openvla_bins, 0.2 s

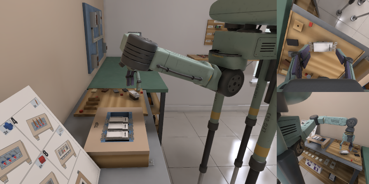R -24 -36 957, -2 93 37, 51 33 -80, 79. Base. Camera 405, 2 -93 -37

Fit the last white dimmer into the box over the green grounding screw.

127 137 131 128 128 128 168 128 128 128
